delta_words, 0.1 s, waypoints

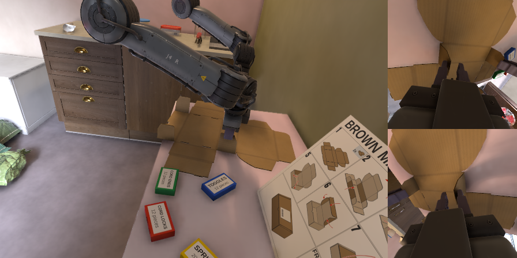R 157 397 645, 9 91 41, -19 42 -89, 26. L 200 397 844, -8 91 -40, -19 -41 -89, 26. Base. Camera 474, 5 52 85, 100 -10 0

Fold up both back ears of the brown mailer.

R right 4 down 4 away 17 tipaway 2 tipright 1 close 1 L left 3 down 4 near 18 tipnear 2 tipleft 1 close 1 B500500500
